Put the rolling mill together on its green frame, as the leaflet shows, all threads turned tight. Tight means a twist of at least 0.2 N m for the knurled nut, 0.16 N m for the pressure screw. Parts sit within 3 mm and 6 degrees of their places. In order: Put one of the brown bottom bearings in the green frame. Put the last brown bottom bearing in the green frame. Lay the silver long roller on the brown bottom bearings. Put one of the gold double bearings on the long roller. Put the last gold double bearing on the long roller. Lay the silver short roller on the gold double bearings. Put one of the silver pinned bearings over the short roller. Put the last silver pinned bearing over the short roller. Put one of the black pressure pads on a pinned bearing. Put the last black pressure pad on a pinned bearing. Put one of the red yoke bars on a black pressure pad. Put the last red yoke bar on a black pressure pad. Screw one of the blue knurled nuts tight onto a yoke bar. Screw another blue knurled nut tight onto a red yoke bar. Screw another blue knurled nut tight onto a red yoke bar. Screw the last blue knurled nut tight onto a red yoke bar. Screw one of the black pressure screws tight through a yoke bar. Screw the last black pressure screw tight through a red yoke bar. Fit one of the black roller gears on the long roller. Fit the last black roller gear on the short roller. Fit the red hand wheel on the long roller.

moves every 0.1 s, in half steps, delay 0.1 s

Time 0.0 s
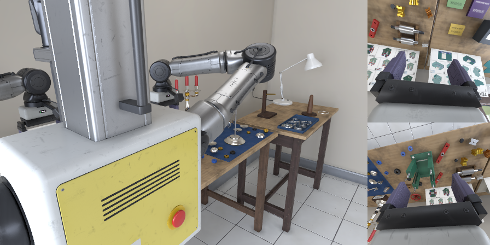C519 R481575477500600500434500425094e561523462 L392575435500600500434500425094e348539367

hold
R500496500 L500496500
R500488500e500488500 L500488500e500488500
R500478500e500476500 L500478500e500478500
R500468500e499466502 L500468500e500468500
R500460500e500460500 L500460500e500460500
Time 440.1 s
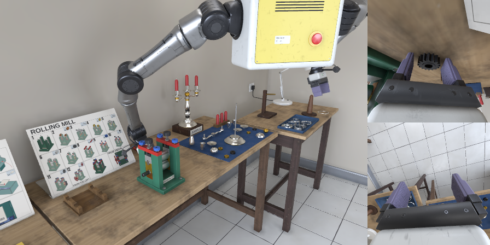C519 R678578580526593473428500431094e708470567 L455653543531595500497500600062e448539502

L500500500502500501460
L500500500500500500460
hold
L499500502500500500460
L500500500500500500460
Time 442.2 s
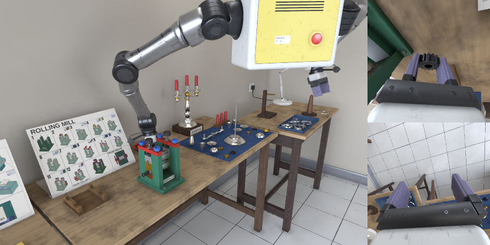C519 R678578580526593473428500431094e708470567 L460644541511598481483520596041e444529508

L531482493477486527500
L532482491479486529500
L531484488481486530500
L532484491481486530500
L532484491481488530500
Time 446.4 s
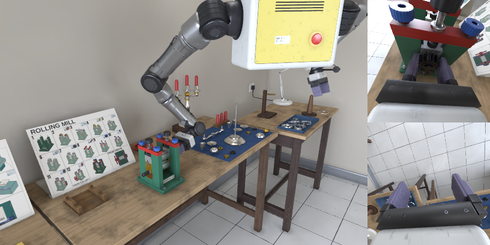C519 R678578580526593473428500431094e708470566 L484626517437531429426500567041e468545533

hold
hold
hold
hold
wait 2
L518500518
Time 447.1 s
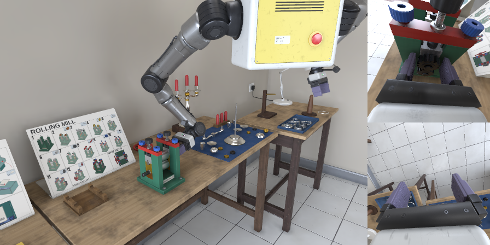C519 R678578580526593473428500431094e708470566 L483626516436531429426500567055e468545533

L532500539504500499500
L532502552518500501500
L520504552530500505500
L501504551534498504500
L492504554537498503500
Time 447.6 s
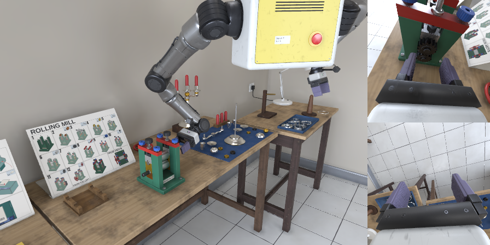C519 R678578580526593473428500431094e708470566 L489626526436538433426490566055e471545538

L481502555539498503500e486474511
L476504551537496503497e483474507
L472504550537494503500
L469504547537494501500
L467504546536494498500
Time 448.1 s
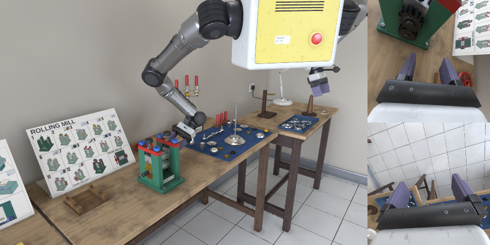C519 R678578580526593473428500431094e708470567 L484627541436557448424466556051e467539539

L465504546536494498500
L466504544536492498500
L464504543536492498500
L462504543535490496497
L462504543535490494500
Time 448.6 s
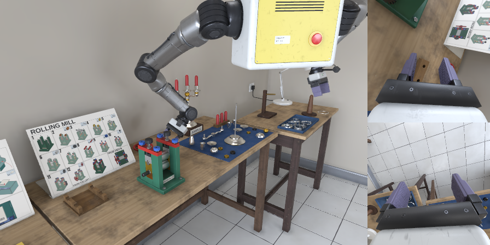C519 R678578580526593473428500431094e708470566 L475629553440572466421451536052e460534535

L462504543535490494500e477482485
L463506541535488494500
L463506541534488491500
L461506538535488490500
L459504538533488489500
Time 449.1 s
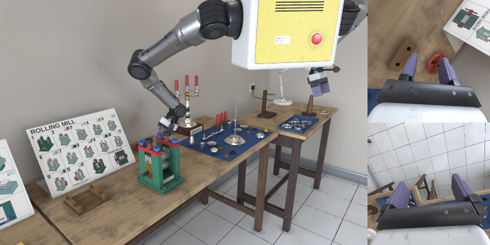C519 R678578580526593473428500431094e708470566 L464630565448584486415449510049e454530530

L459504538533486489500
L461506538533486487500
L461508538531486486500
L461508538530486484500
L461506538530486484500
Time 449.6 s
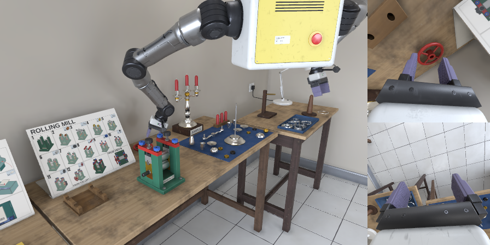C519 R678578580526593473428500431094e708470566 L453632575458591506410459484049e449528524

L460508536530486484500e495500488
L460510536531486482500e498504493
L460512536529486480500
L463516533527486479500
L469526526525486480500
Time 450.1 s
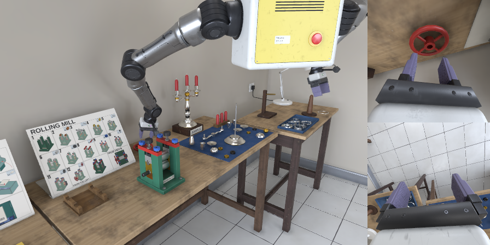C519 R678578580526593473428500431094e708470567 L442634586471592527409483463049e449530521

L479532521520488483500
L490532512512494489500
L496528505506498495500
L500518500
hold
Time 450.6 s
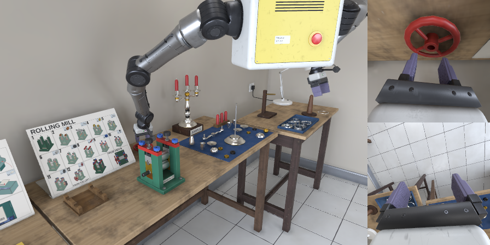C519 R678578580526593473428500431094e708470567 L437642590480590539411501454049e453536522

L500502500
hold
hold
hold
L501514498
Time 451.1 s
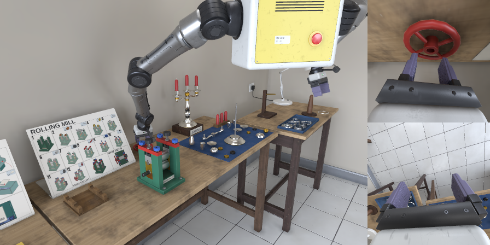C519 R678578580526593473428500431094e708470567 L437643590480590539411500454049e454537522

L501528498
L502534499
L500528500
L498514499
hold
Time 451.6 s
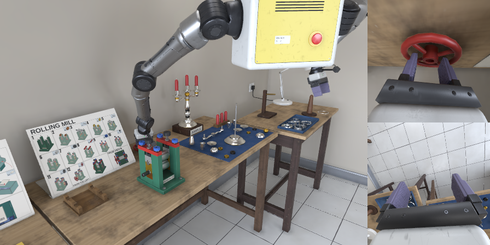C519 R678578580526593473428500431094e708470567 L437649590480590539411500454049e459542525

L498500499
L500500500499500502460
L502500501500500500460
L500500500500500500460
hold
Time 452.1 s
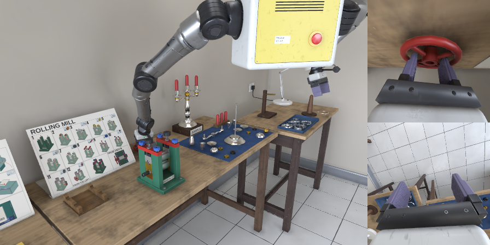C519 R678578580526593473428500431094e708470567 L437650590480590539411500454049e459542525

L500500500500500500460
L500500500500500500463
hold
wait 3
L500502500
Le501508490
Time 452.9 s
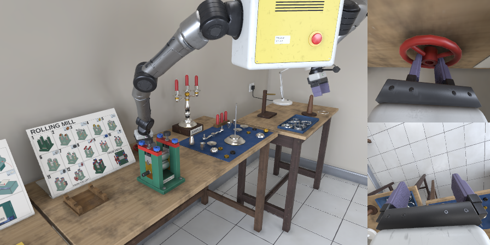C519 R678578580526593473428500431094e708470567 L437650590480590539411500454031e459542525

Le501516482
Le503518478
Le504520478
Le506520479
Le508520480
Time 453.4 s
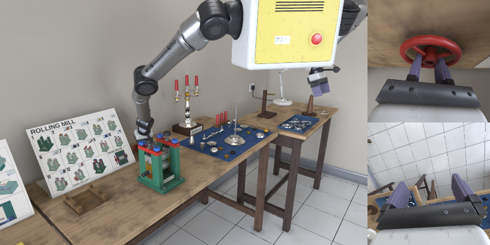C519 R678578580526593473428500431094e708470566 L437650590480590539411500454031e459546521

Le510522480
Le512522481
Le512522481
L502502501e513522483
Le515522484
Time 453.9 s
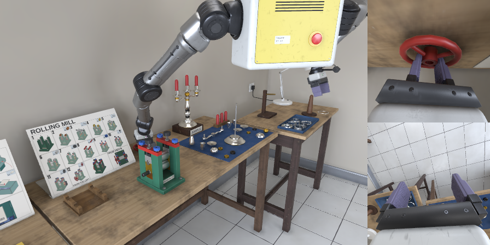C519 R678578580526593473428500431094e708470566 L437650590480590539411500454031e462551515

Le517522484
Le519522487
Le522522488
Le524524489
Le524524490
